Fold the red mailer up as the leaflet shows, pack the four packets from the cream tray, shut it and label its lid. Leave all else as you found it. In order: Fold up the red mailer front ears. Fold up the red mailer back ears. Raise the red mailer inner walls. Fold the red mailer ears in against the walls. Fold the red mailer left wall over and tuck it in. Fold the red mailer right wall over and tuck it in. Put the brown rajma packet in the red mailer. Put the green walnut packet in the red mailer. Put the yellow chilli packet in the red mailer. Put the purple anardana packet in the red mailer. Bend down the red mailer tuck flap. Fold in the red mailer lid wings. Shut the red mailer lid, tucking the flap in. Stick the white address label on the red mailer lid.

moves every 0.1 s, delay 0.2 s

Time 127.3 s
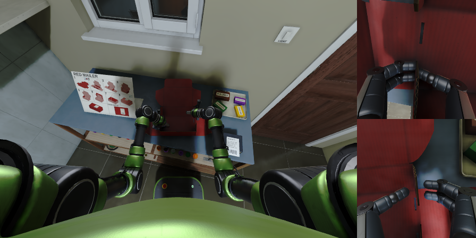C560 R533695375502582558600499498026t500478629i512521631m488521631e555656257 L471707350500600506600500498000t500507628i512492630m488492629e447656261

Rt500504500i500495500m500495500
Rt500504500i500495500m500495500
Rt500504500i500495500m500495500
Rt500504500i500495500m500495500 Lt500490496i500515487
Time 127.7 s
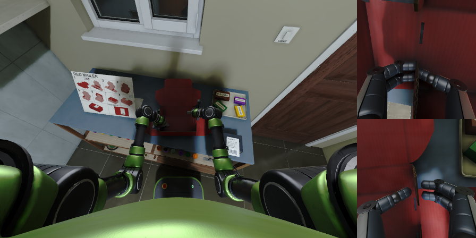C560 R533695375502582558600499498016t500483629i512516631m488516631e555656257 L471707350500600506600500498000t500507628i512492630m488492629e447656261

Rt500504500i500495500m500495500
Rt500504500i500495500m500495500
Rt500504501i500495500m500495500
Rt500504501i500495500m500496500
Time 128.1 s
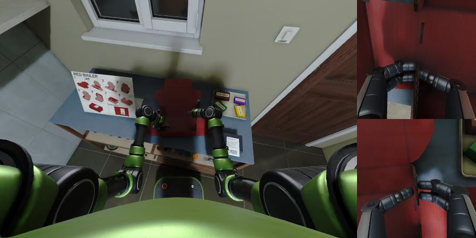C560 R533695375502582558600499498006t500487629i512511631m488510631e555656257 L471707350500600506600500498000t500507628i512492630m488492629e447656261

Rt500502498i500498498m500498498
Rt500508493i500494495m500494495
Rt500513489i500490493m500490493
Rt500513490i500490494
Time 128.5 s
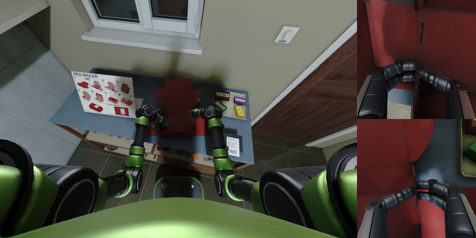C560 R533695375502582558600499498000t500490630i512507631m488507631e555656257 L471707351500600506600500498000t500507629i512493630m488493630e447656261

Ri500490494m500490494
hold
R499500498500499501500t500512492 L500502499502500500500
R498503489500498503500 L500502499506500500500
R498507480500496505500 L499502500511500500500
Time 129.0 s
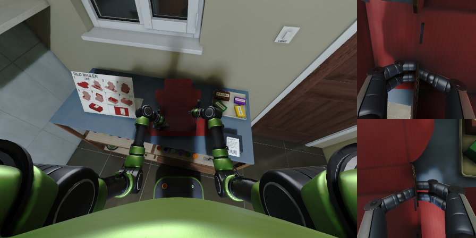C560 R533695375502582558600499498000t500492627i512506629m488506630e555656257 L471707350500600506600500498000t500507629i512493630m488493630e447656261

R497511473501495508500 L499502500511500499500
R497516470502493509500
R497521471504494508500
R497524475508495506500m500488492 L500502500
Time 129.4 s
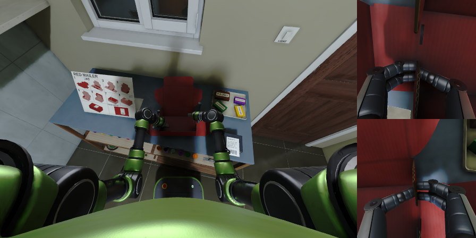C560 R532697370495581559600505502000t500492627i512507629m488506630e555657253 L471707351501599515600500498000t500508629i512493629m488493629e446656257

R497524480513496504500
R497522485517497503500
R498516490519498502500
R498511494520499501500
